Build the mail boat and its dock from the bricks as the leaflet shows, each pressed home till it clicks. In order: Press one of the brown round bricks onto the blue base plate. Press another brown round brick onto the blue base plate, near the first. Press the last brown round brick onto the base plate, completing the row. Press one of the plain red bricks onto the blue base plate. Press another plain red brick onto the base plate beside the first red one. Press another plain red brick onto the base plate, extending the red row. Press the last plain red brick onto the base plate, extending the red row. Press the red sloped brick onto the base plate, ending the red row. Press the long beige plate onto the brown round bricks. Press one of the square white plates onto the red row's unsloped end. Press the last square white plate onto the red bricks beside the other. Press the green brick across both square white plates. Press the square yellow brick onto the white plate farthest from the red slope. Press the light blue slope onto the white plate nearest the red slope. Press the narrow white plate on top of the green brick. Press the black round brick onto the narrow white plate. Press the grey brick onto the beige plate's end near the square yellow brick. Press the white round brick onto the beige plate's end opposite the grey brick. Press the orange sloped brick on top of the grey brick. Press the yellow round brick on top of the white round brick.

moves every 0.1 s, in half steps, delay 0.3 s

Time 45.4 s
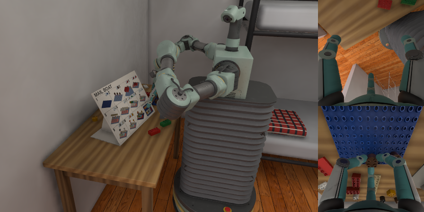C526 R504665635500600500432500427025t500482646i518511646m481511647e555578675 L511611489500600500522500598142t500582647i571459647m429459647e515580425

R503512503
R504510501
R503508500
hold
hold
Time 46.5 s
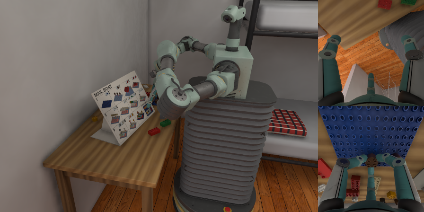C526 R504668635499600499433499426025t500482646i518511646m481511647e555579676 L511611489500600500522500598142t500582647i571459647m429459647e515580425

hold
hold
Rt500522488m528484481
hold
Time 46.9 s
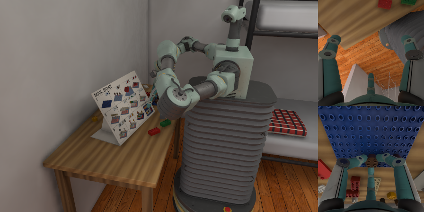C526 R504669635499600499433498426025t500482646i518511646m482511646e555580676 L511611488500600500522500598142t500582647i571459647m429459647e515580425

hold
R504508501t500512495i485491493m515491493
R501500499t500499500i500499500m501500500
R500498500t500498500i501500500m499500500
R501496499t500497500i502501500m498501500
Rt500497500i502502500m498501500
Rt500492500i505503500m494503500
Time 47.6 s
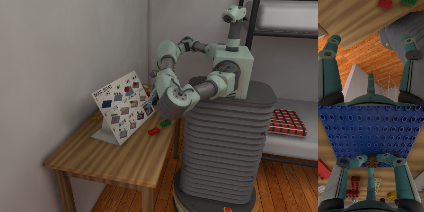C526 R504669636499600499433498426027t500481646i519512646m481512646e555580676 L511611488500600500522500598142t500582647i571459647m429459647e515580425

R503494500i505503500m495503500
Ri503501500m497502500
R500492500t500498500
R500490500
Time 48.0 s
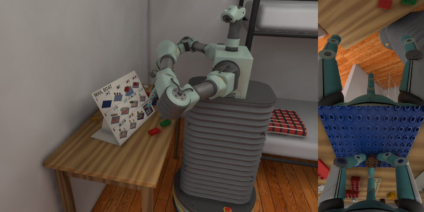C526 R504669635499600499433499426035t500476646i523514646m478513646e555580675 L511611489500600500522500598142t500582647i571459647m429459647e515580425

R501488499
R503486500
hold
hold
